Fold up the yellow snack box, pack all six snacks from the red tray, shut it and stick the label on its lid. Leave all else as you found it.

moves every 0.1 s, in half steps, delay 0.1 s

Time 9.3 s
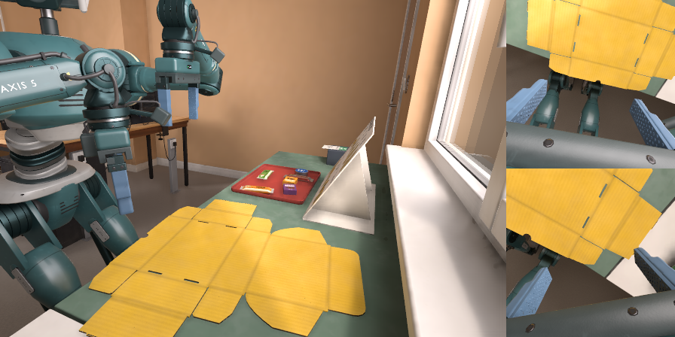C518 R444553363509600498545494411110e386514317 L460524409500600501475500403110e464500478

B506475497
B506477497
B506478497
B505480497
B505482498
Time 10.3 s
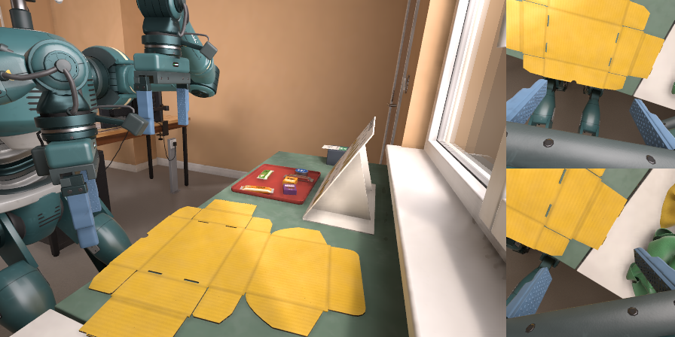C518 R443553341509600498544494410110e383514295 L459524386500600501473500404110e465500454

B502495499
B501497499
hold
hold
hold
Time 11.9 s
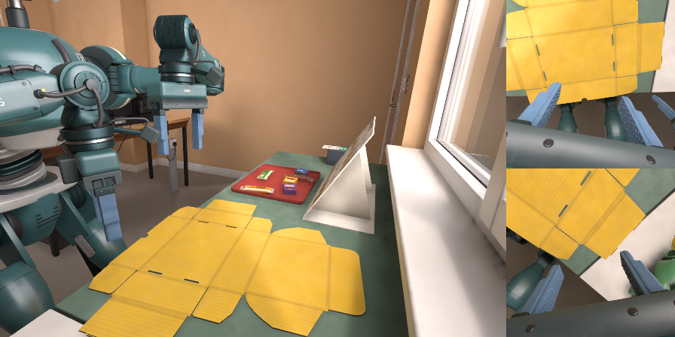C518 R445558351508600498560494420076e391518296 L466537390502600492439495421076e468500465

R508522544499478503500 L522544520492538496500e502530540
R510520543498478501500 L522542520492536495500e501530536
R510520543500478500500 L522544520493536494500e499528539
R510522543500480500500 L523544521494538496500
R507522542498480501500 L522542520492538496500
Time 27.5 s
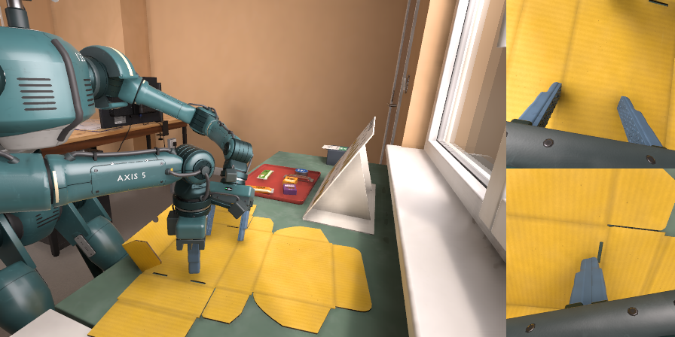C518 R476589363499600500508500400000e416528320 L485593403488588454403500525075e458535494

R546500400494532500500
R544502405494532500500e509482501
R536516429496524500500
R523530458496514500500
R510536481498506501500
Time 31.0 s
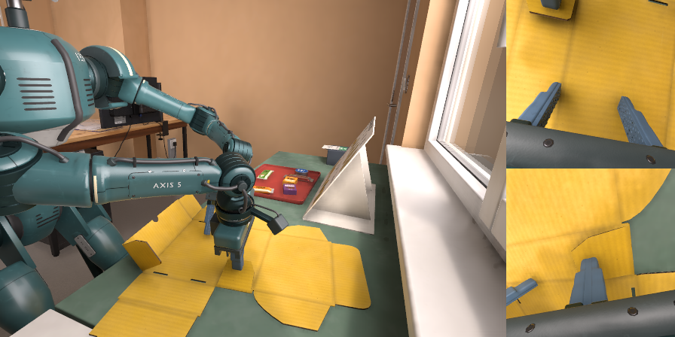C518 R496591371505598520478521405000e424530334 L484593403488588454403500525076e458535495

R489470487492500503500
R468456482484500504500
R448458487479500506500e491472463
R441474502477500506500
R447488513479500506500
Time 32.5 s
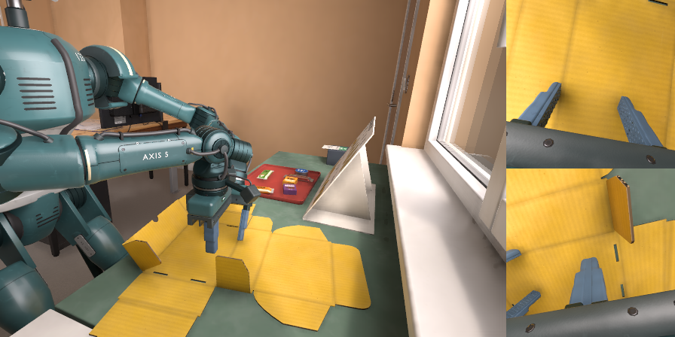C518 R483582372500600500477500403000e422525327 L484593403488588454403500525076e458535495

R495494504500486500540
R488484509500474500540
R483476511500464500540
R481476511500460500540
R480474514500460500540
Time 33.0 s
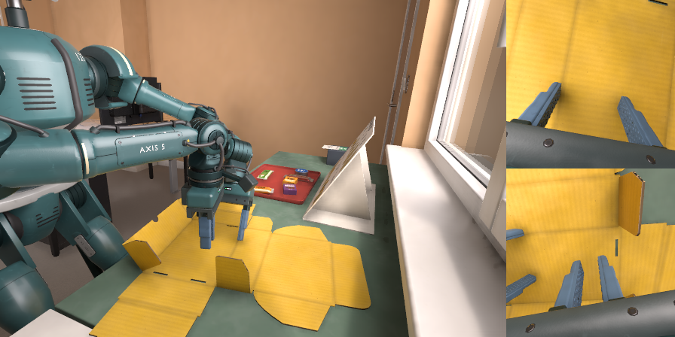C518 R480579374501600500493500400021e422524326 L484593403488588454403500525076e458535495

R480474514500460500540
R480474514501460502540
R479474512501458502540
R479476512500460500540
R477480513500460500534
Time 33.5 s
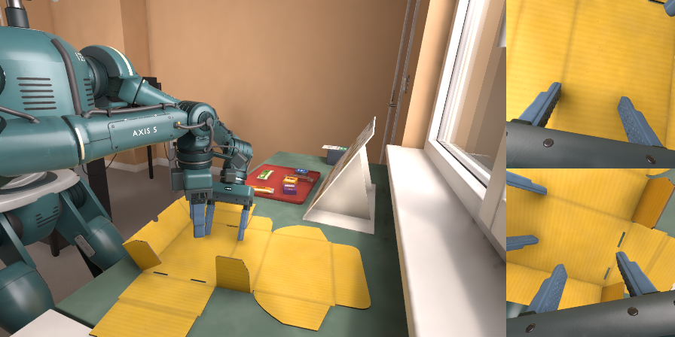C518 R474571378500600500533500406070e422521324 L484593403488588454403500525076e458535495

R475488513500460500500e500486494
R473496514500460500500
R471502513501460502500
R469504514501460502500
R469504514500460500500
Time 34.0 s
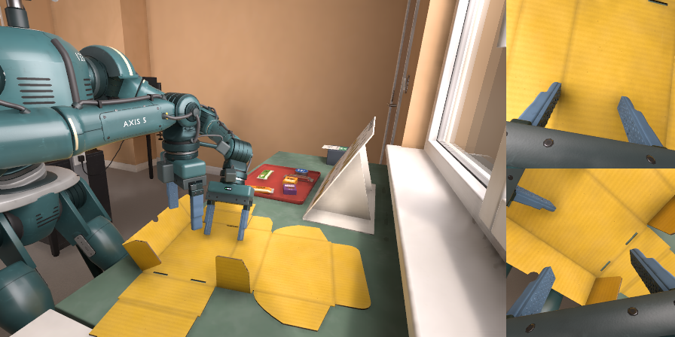C518 R466569381500600500564500423100e421519322 L484593403488588454403500525076e458535495

R469504514500458500500
R471506513500460500500
R469506514500460500500
R469506514500460500500
R469506514501460502500
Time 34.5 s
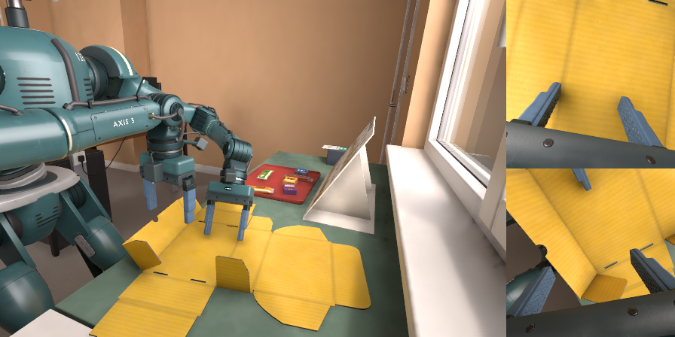C518 R458570385501600500588499452100e420519321 L484593403488588454403500525076e458535495

R471514513501462502500
R474524512500466500500
R486546507500478500500
R499562503501490502500
R515560499
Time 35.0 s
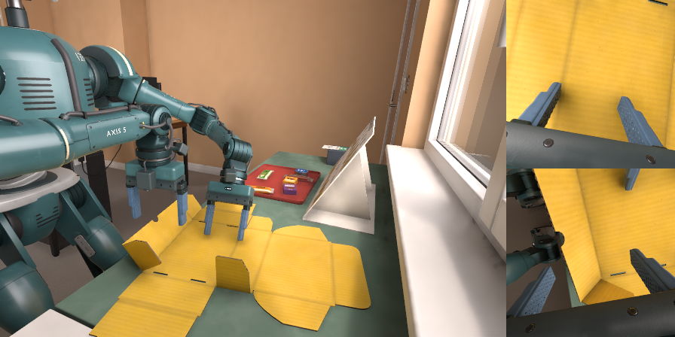C518 R452576388501600500598499478100e419522321 L484593403488588454403500525076e458535495

R526542495e503510508
R535518491
R541504491
R533514492501500502500
R519536495502500506500
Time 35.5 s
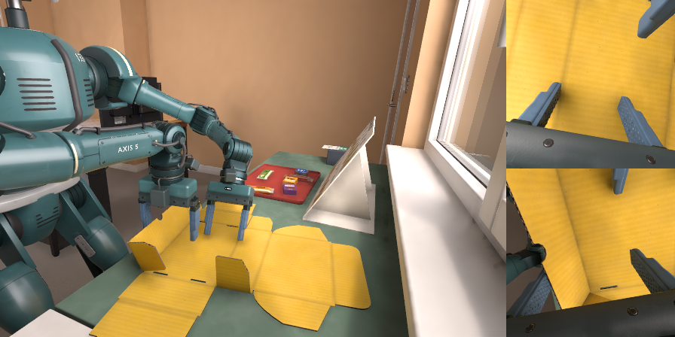C518 R459583387499600500598501478100e420524323 L484593403488588454403500525076e458535495

R506544498503500508500
R500542500502500506500
R498534501
R496532501501500502500
R496528501501500502500
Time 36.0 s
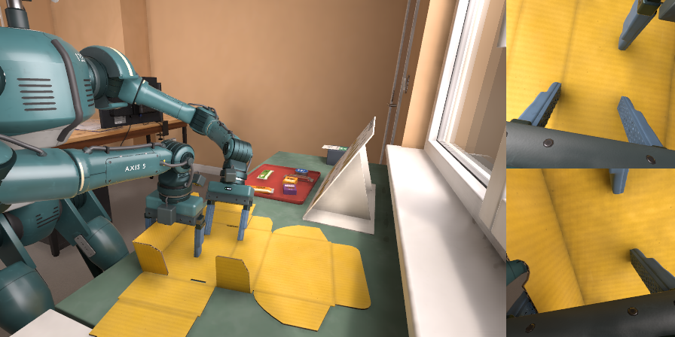C518 R460593386495600501598505479100e420529325 L484593403488588454403500525076e458535495

R494534502
R494536502500500506500
hold
hold
hold
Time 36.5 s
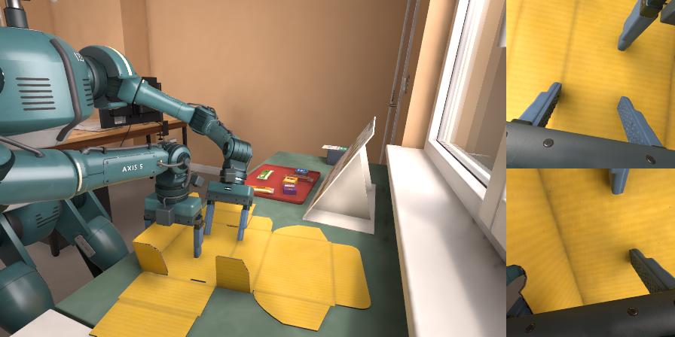C518 R460593387499600500597501478099e420529325 L484593403488588454403500525075e458535495

R492532501
hold
R494532500 L496510506504498499500
R496532501 L501478521511496496500
R498532501 L500444545519494493500
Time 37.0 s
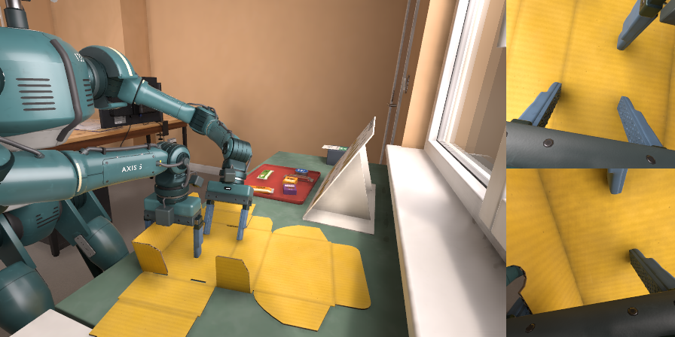C518 R460593387500600500597500478099e419529325 L484593404488588455403499525076e459535495

L496420565523494492500
L481424582528496494500
R496532500 L473430589532498495500e499440549
L457446591532500495500e493448550
L437468589530500495500e486462548
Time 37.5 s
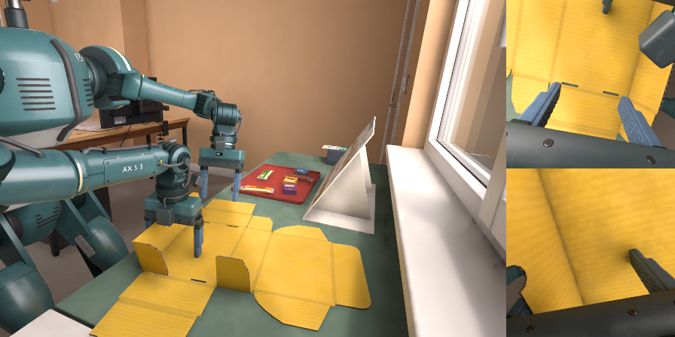C518 R460593387499600500597501478098e420529325 L479574423496597477402501521076e459523506

L426500576528500494500
L430534558524500491500
L450566531517500487500
L482584504509500484500
L515580494503498484500
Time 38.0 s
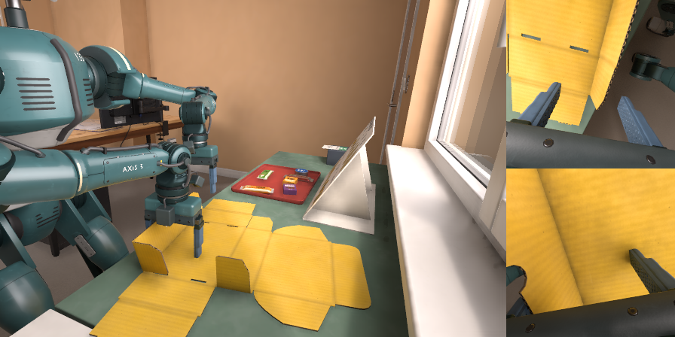C518 R460593387499600500597501478098e420529325 L463580438506600496403507521076e456520514

L548558497501498485500
L562532505501488491500
L560514506500476500500
L551510500500466511500
L544508492500464517500
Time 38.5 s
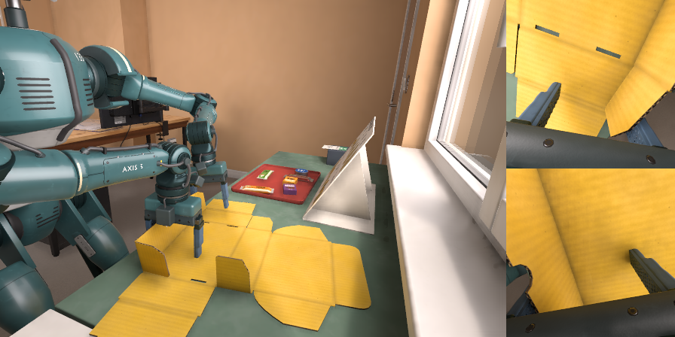C518 R460593387499600500597501478098e420529325 L474590438513599499401513510076e455525512

L537510484501464519500
L531508476499464515500
L521506469498462511500e515504465
L512504464498460507500
L500502460499460503500
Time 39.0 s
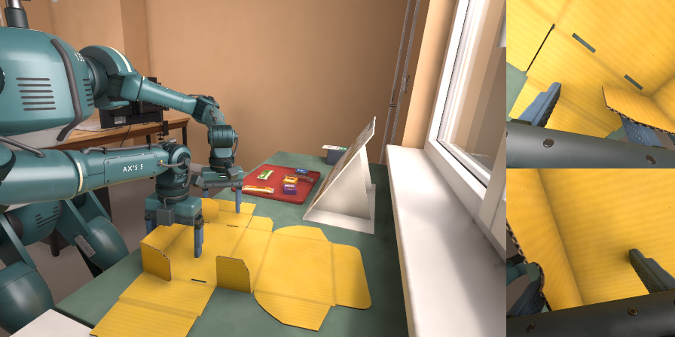C518 R460593387499600500597501477098e420529325 L481591433501600500402501480076e459527504

L486502456500460500500
L473504461500460500500
L463504469500460500500
L460504478500462500500
L463504486498466501500
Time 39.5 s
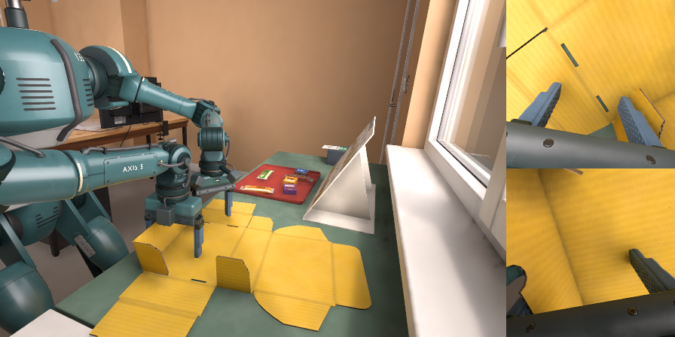C518 R460593387499600500597501477098e420529325 L474592423501600500417501444076e460530496

L489502493499470503500
L532498501497470503500
L571494502497466503500
L589492504497464503500
L592492507495462504500e508486488
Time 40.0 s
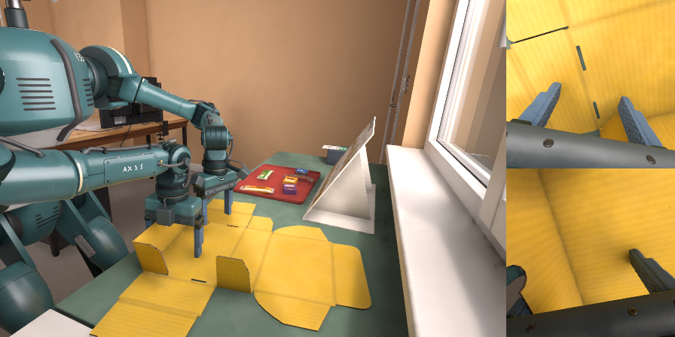C518 R460593387499600500597501478098e420529325 L480590422500600498438499422076e460532495

L590494512494460502500e508486493
L587496517494460502500
L580498520495462504500
L569506519495466504500
L554522514496474501500
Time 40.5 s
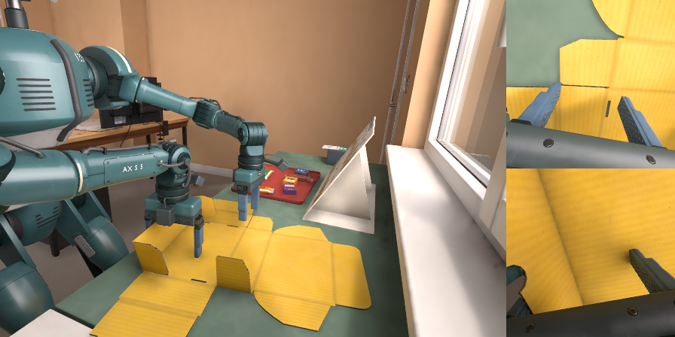C518 R460593387499600500597501478098e420529325 L501588426498600494469493405076e462529492

L534532507498484501500
L517532500498492501500
L506524500
L502514499
hold
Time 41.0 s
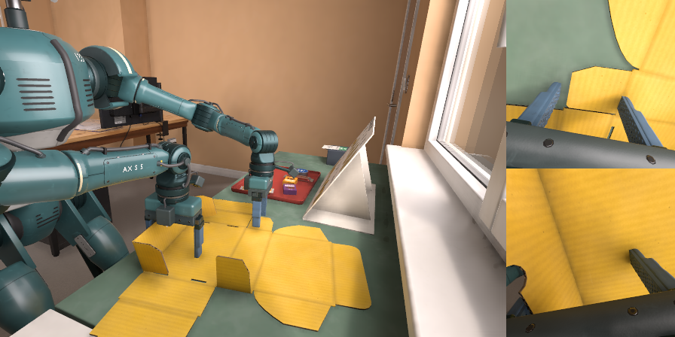C518 R460593387499600500597501478098e420529325 L507594428498600491479491403076e461531490

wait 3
L504508500
L506510500
hold
hold
L505508492
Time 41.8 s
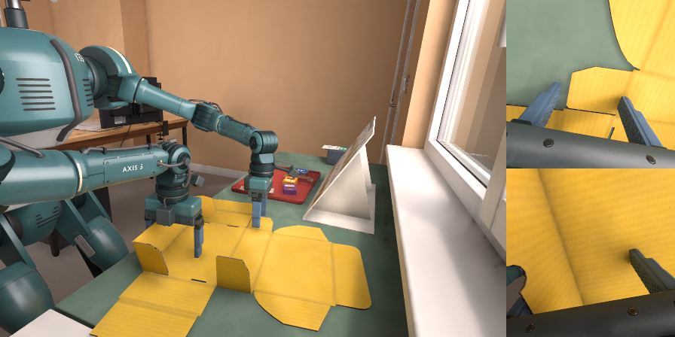C518 R460593387499600500597501478099e420529325 L507594428498600492479492403076e461531490

L507508485500502500500
L504508477
L502508476
hold
L501506491
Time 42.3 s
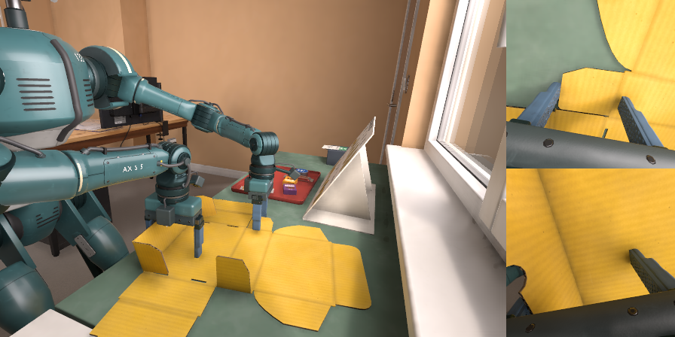C518 R460593387499600500597501478099e420529325 L507594425498600494479493403077e462531486

L501498491
L500490489
L500482489
L501478487
L500476483
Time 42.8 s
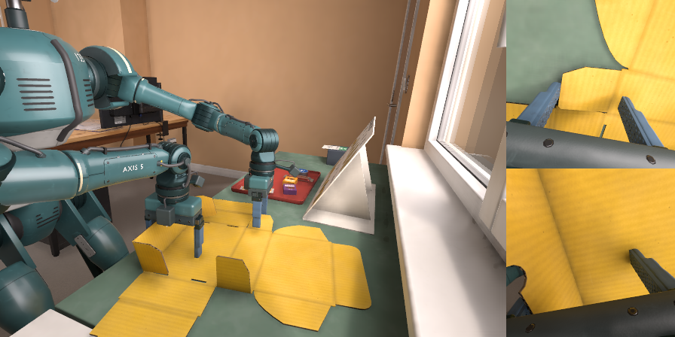C518 R460593387499600500597501478098e420529325 L507591425499600493478493403077e462531487

L499472479
L497468474
L494468466
L492468456e508482480
L490472448
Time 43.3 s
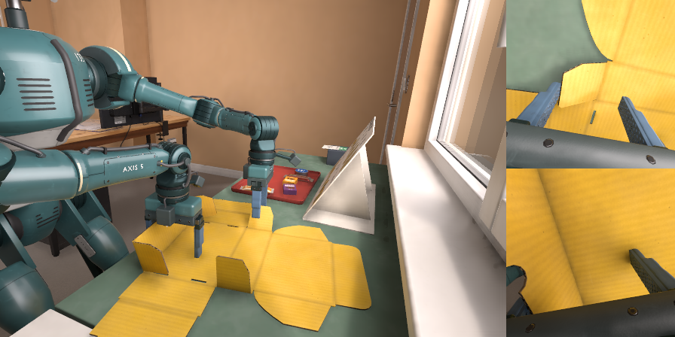C518 R460593387499600500597501477098e420529325 L506583421499600493479493403078e464528485

L487482436492502503500
L486498428489502504500
L484522421481502505500
L485548420470500507500
L488572432466500511500
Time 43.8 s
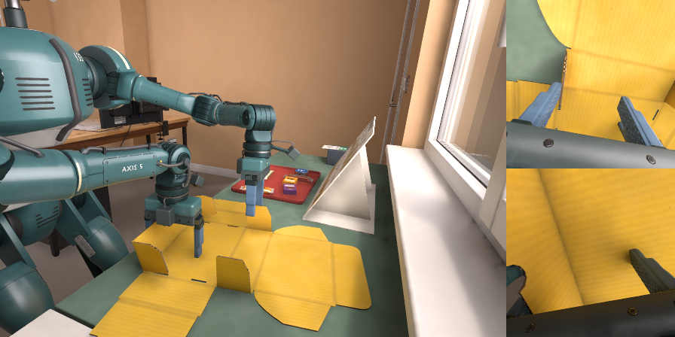C518 R460593387499600500597501477099e420529325 L502577405498599486478486403076e465525476

L492554443465500509500
L494542462472500506500
L500532483482502502500
L507504512499508498500
L511482536514516493500
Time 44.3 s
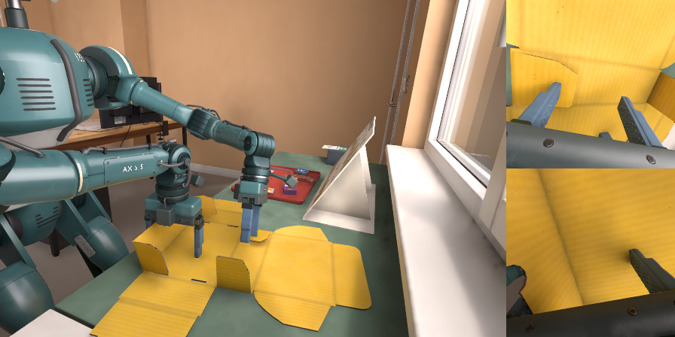C518 R460593387499600500597501477099e420529325 L500589395492593465479464409076e461535474

L517470551524522489500e516460515
L518470553526526488500
L517482551524530489500
L514498544520534491500
L516506543519536493500
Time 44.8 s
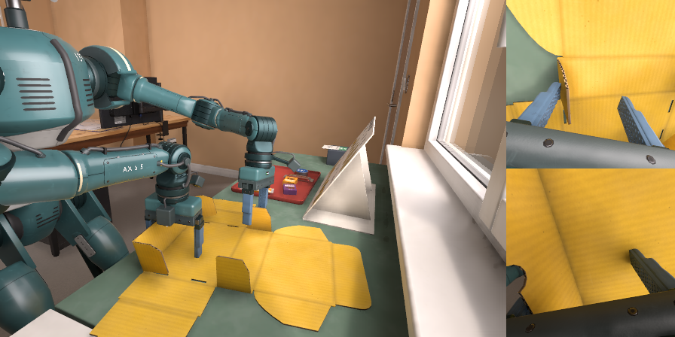C518 R460593387499600500597501478099e420529325 L504582408496599485455485412076e464528478

L517508541519536493500
L516508537517536494500
L512508527513538495500
L508506516508540497500
L504506505504540499500
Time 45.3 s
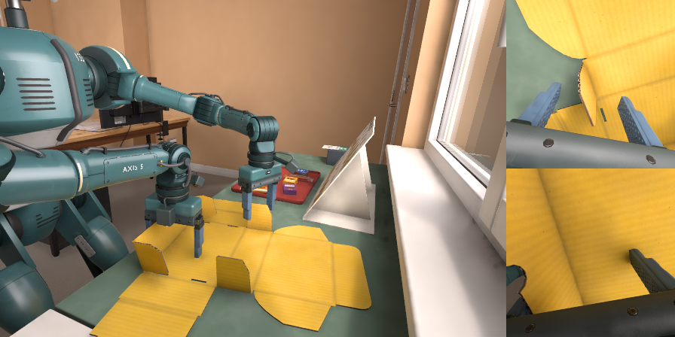C518 R460593387499600500597501478099e420529325 L506583417500600499428499431076e465525479

L503508501502540499500
L504508499500540500500
L504508499500542500500
L504508500500540500500
L504508500500540500500
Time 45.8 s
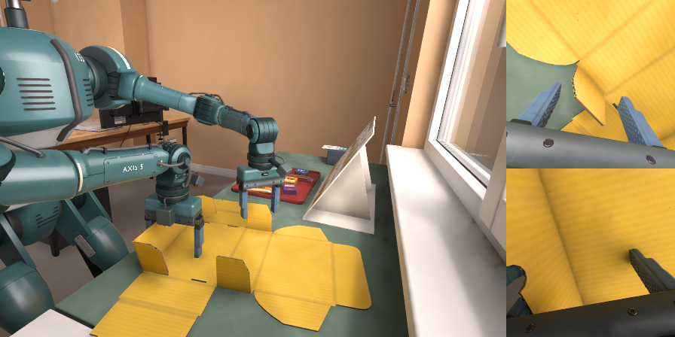C518 R460593387499600500597501478099e420529325 L506584417501600500408501461076e465524479

L502508499501540502500e502492499
L502508499501540502500
L504508499500542500500
L504508500500540500500
L504508500500540500500
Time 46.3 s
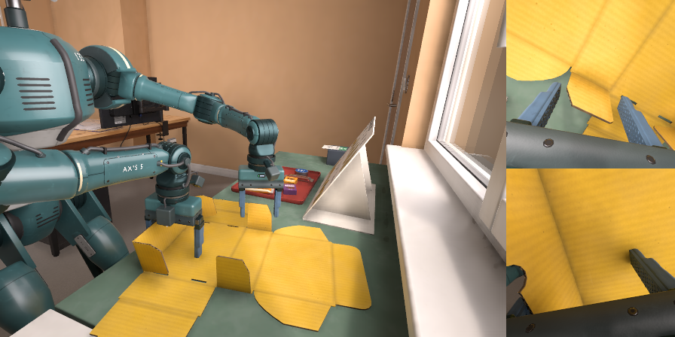C518 R460593387499600500597501478099e420529325 L507585417500600500400500497076e465523479

L503508501500536500500
L502508499501530502500
L502506499501518502500
L504504499
hold
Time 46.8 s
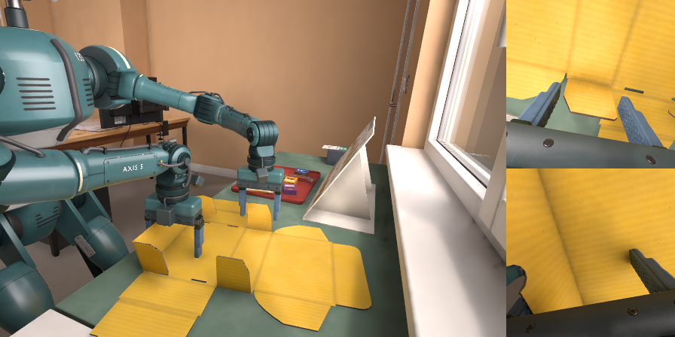C518 R460593387499600500597501478099e420529325 L506586417500600500403500523076e465523479

hold
L496504501500498500532
L488504502
L482504504
L482502504
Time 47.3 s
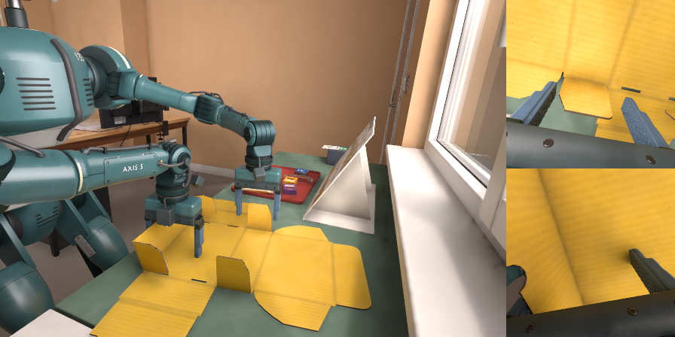C518 R460593387499600500597501478099e420529325 L505586418500600500402501522091e465524481

L481498505
L479490506
L474482505501500502500
L468478505501500504500
L464478507503500509500
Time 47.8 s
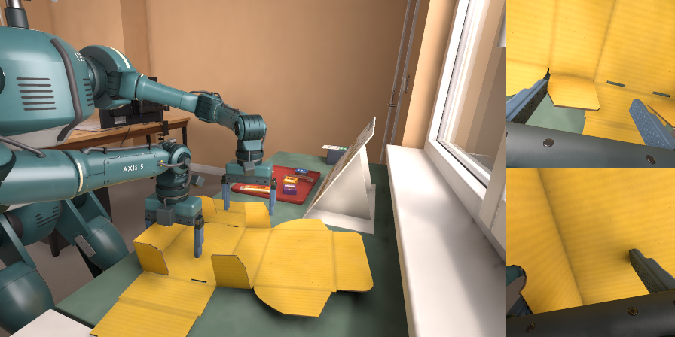C518 R460593387499600500597501478098e420529325 L500583419501600500402501521109e465523485

L459480509504502518500e503486508
L457482510506502521500
L453486511506500521500
L451494512505500519500
L451502512504500516500
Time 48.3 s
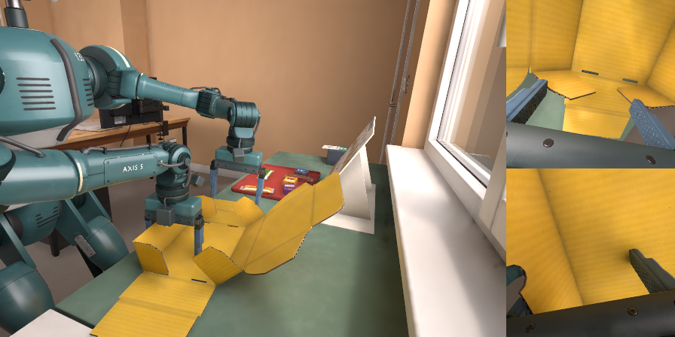C518 R460593387499600500597501478098e420529325 L490575421492600502403492521109e465520489

L453510511
L455518510500502506500
L467524508500504500500
L479528508499506492500
L489528504498508488500
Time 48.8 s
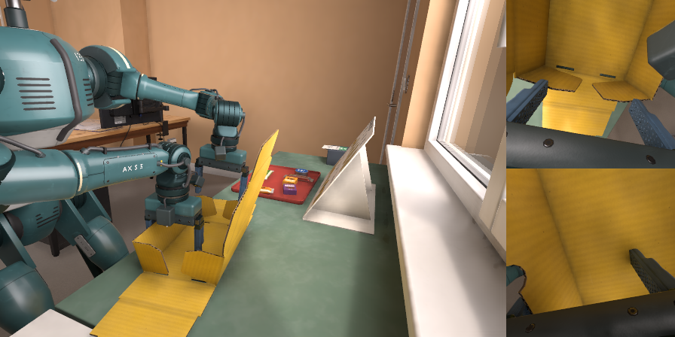C518 R460593387499600500597501478099e420529325 L479575424491600502403491523108e464522494

L493528505497508491500
L497524503499506496500
hold
hold
hold
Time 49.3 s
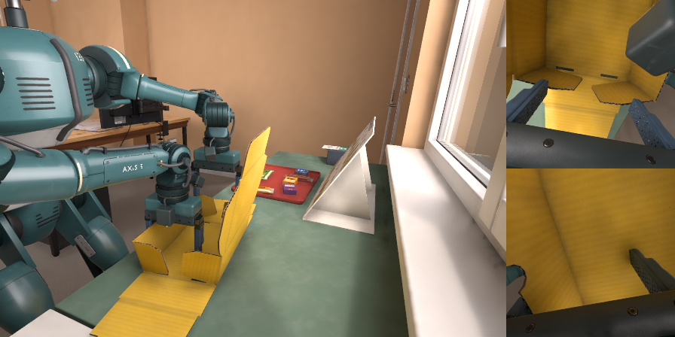C518 R460593387499600500597501478099e420529325 L478576424499600500404499527108e463522497

L502526499501500502460
L506530500501498502460
L510534498501498502460
L511538500
hold
L503534503504500505462
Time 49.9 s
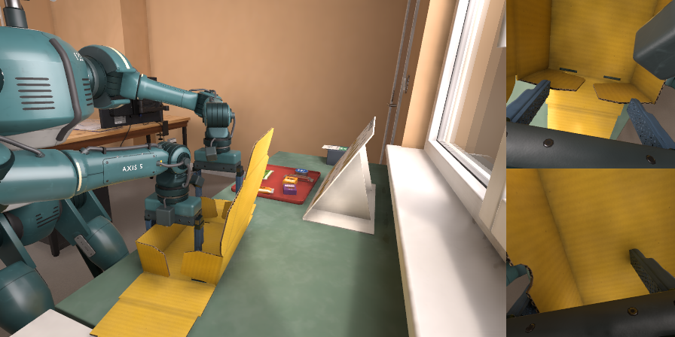C518 R460593387499600500597501478099e420529325 L479577424501600499404501526103e463522497

L503530503
hold
hold
hold
R487496500502498512460 L509522501
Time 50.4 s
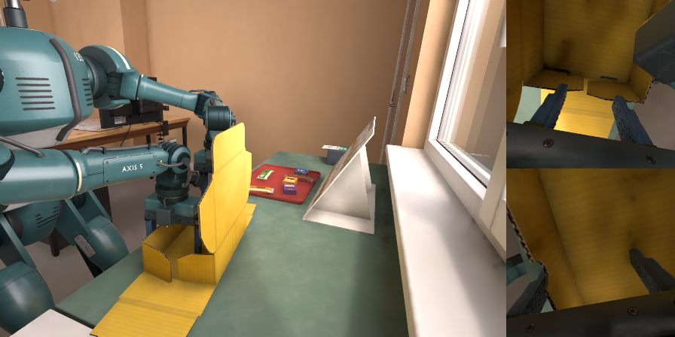C518 R460593387499600500597501478099e420529325 L478578424498600500404498527060e463523496

R481460501503498508460 L504522500
R477418502501502502460
R477396500499508498460e505446479
R480404492500516496462e497454475
R486424480502526493500e486466469
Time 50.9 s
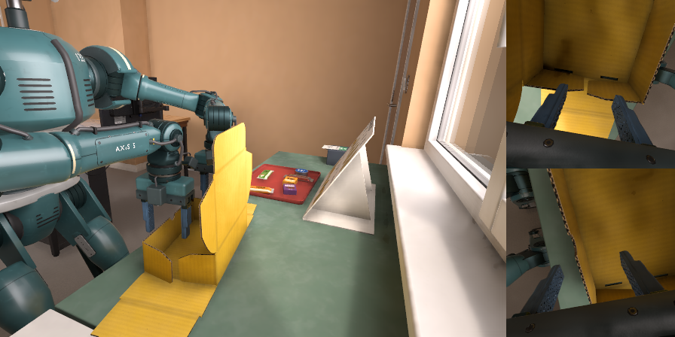C518 R456579387499600500597501476071e420523322 L478578424498600500404498527060e463523496

R494456466504532492500e475480462
R502484459505536492500
R506498453507536491500
R508500452505536490500
R508502452505538490500
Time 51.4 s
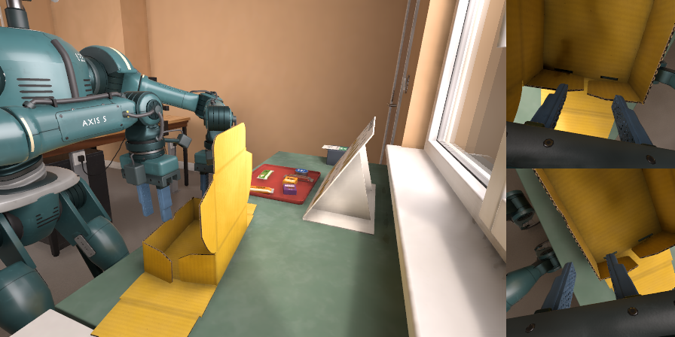C518 R454568379508600503586495450042e413518312 L478578424498600500404498527060e463523496

R506502453505538490500
R506500453507536489500
R508500452507536489500
R508500452505538490500
R508500452505538490500
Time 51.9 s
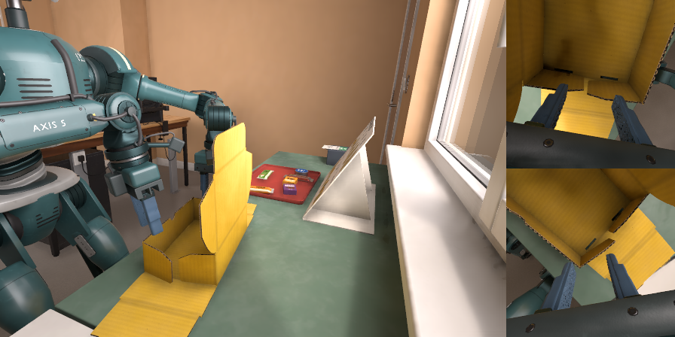C518 R455568367518598504567491426042e402519303 L478578424498600500404498527060e463523496

R506500453505536490500
R505500451505536490500
R507498450507538489500
R507500450507538489500
R505500451505538490500
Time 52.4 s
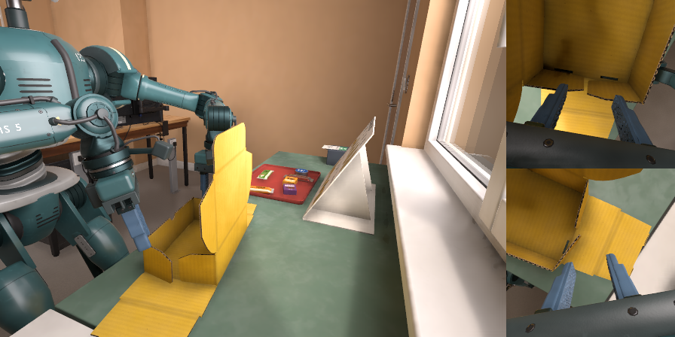C518 R456567354530595500534490406042e391519297 L478578424498600500404498527060e463523496

R507500450505536490500
R506506447505536490500
R506516442506536487500e458494485
R511534432502532482500
R514556422501528478500
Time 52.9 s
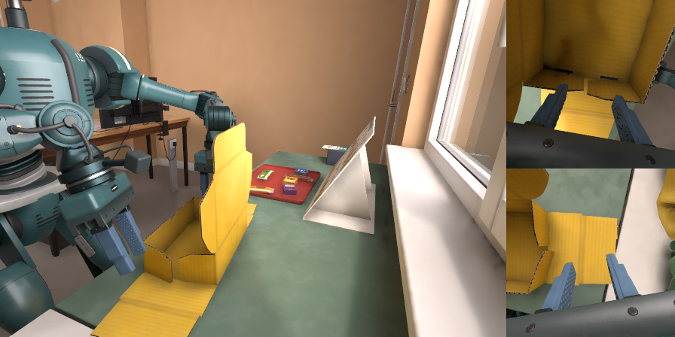C518 R457568340539592494500493400042e381519293 L478578424498600500404498527060e463523496

R514574418498522477500
R513580420496516478500
R511578443496510482500
R508570463498506488500
R505552485
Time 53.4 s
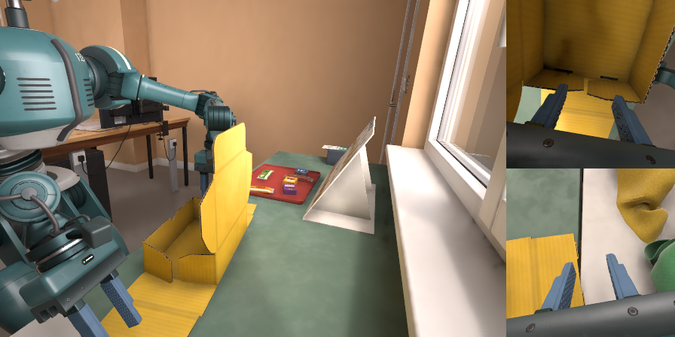C518 R460585321553583484481493402042e369523291 L478578424498600500404498527060e463523496

R502534495499502498500
R503518501
hold
hold
R500508500501500502521 L502526499
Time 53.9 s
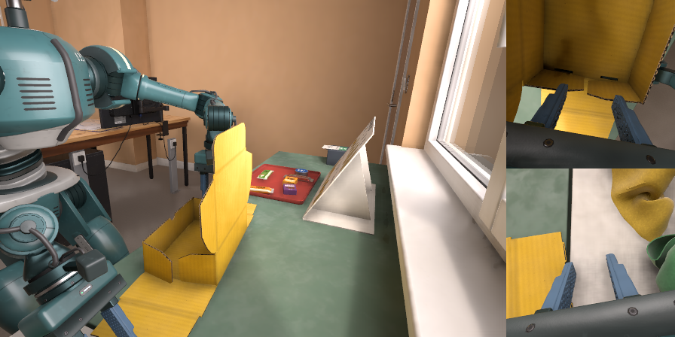C518 R461592319556581482479493403041e369525292 L478578424498600500404498527059e463523496

hold
R501508504 L502528499
hold
R503508509
hold
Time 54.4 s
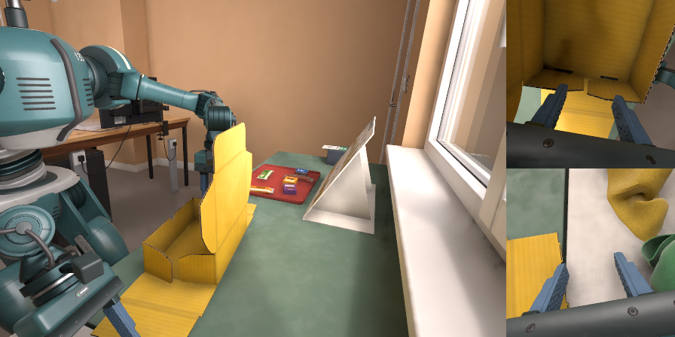C518 R460592317555581482478493403061e368525292 L478579424498600501404498527060e463523496

R503502509
R503496509503498501500
R504492511515498499500
R505492513526498495500
R506492515536498493500
R505492519540498492500
R506490521541498491500
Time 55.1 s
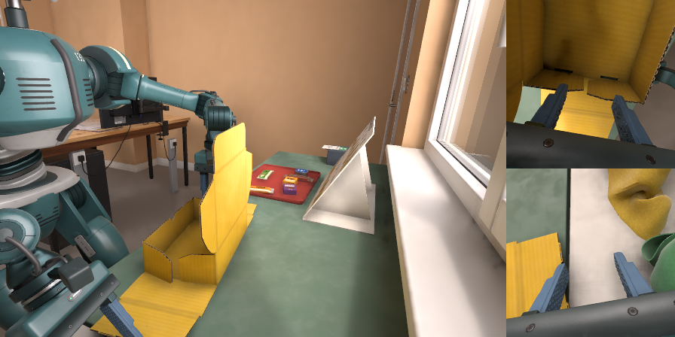C518 R460590318558582493478507403061e365523291 L478579424498600501404498527060e463523496

R505492526541498491500
R507490530542498493500
R508490533538498494500
R509496541530498495500
R510502550520498497500e511504500
